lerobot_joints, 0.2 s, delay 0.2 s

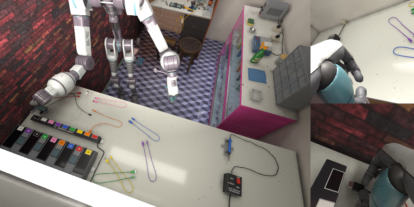R joints 39 -1 17 77 -49 -103 88, 693 -463 21, 9 -4 -100, -41 -91 0, 2, tips 24 42 133, 27 73 136, 9 56 79. L joints 24 31 11 113 21 -97 18, 621 482 201, 0 1 -100, -94 -34 -1, 2, tips 24 -42 133, 27 -75 135, 9 -54 93. Torso joints 568. Base. Camera 1196 363 1102, -50 2 -86, -4 100 5
{"right_j1.pos": 39.1, "right_j2.pos": -0.7, "right_j3.pos": 17.1, "right_j4.pos": 76.7, "right_j5.pos": -48.8, "right_j6.pos": -103.4, "right_j7.pos": 88.0, "right_grip.pos": 1, "right_thumb_x.pos": 24.5, "right_thumb_y.pos": 42.3, "right_thumb_z.pos": 133.1, "right_index_x.pos": 26.9, "right_index_y.pos": 72.6, "right_index_z.pos": 135.5, "right_middle_x.pos": 8.8, "right_middle_y.pos": 56.0, "right_middle_z.pos": 78.8, "left_j1.pos": 23.7, "left_j2.pos": 31.4, "left_j3.pos": 10.5, "left_j4.pos": 113.0, "left_j5.pos": 20.6, "left_j6.pos": -96.9, "left_j7.pos": 18.0, "left_grip.pos": 2, "left_thumb_x.pos": 23.9, "left_thumb_y.pos": -41.7, "left_thumb_z.pos": 132.9, "left_index_x.pos": 26.9, "left_index_y.pos": -74.9, "left_index_z.pos": 135.5, "left_middle_x.pos": 9.0, "left_middle_y.pos": -54.0, "left_middle_z.pos": 92.8, "t1.pos": 567.5, "forward.pos": 0.0, "left.pos": 0.0, "turn_left.pos": 0.0}

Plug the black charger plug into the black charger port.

{"right_j1.pos": 38.4, "right_j2.pos": -0.6, "right_j3.pos": 16.4, "right_j4.pos": 77.0, "right_j5.pos": -47.7, "right_j6.pos": -101.5, "right_j7.pos": 86.0, "right_grip.pos": 0, "right_thumb_x.pos": 26.3, "right_thumb_y.pos": 52.6, "right_thumb_z.pos": 129.1, "right_index_x.pos": 29.1, "right_index_y.pos": 62.7, "right_index_z.pos": 130.5, "right_middle_x.pos": 8.8, "right_middle_y.pos": 56.1, "right_middle_z.pos": 78.8, "left_j1.pos": 23.7, "left_j2.pos": 31.4, "left_j3.pos": 10.5, "left_j4.pos": 113.1, "left_j5.pos": 20.5, "left_j6.pos": -96.9, "left_j7.pos": 18.0, "left_grip.pos": 2, "left_thumb_x.pos": 23.8, "left_thumb_y.pos": -41.5, "left_thumb_z.pos": 132.9, "left_index_x.pos": 26.1, "left_index_y.pos": -74.9, "left_index_z.pos": 134.8, "left_middle_x.pos": 9.0, "left_middle_y.pos": -54.0, "left_middle_z.pos": 93.4, "t1.pos": 567.6, "forward.pos": 0.0, "left.pos": 0.0, "turn_left.pos": 0.0}
